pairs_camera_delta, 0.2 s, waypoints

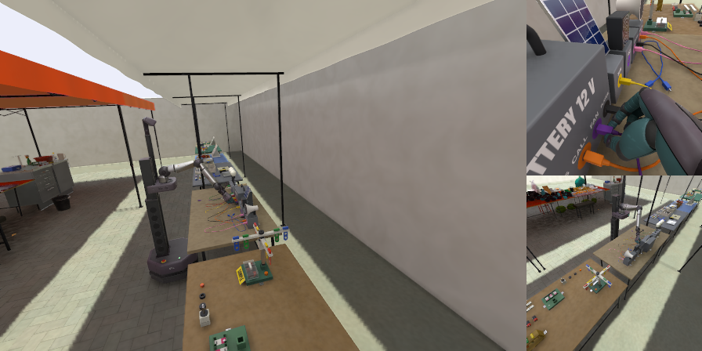R -282 267 2191, 64 67 38, 30 24 -92, 0, tips 14 35 124, 17 56 125, 6 44 69, -10 40 60, -21 39 54. Base. Camera 882, -5 -96 -27

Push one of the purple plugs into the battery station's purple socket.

position x=+4 y=-2 z=+2 rotation rx=-0.1 ry=-0.1 rz=-0.2 grip=-1 thumb thumb_x=+4 thumb_y=+29 thumb_z=-12 index index_x=+5 index_y=-28 index_z=-14 middle middle_x=+0 middle_y=+0 middle_z=-2 ring ring_x=+0 ring_y=+0 ring_z=-2 little little_x=+0 little_y=+0 little_z=-2 | base forward=+0 left=+0 turn_left=+0.0
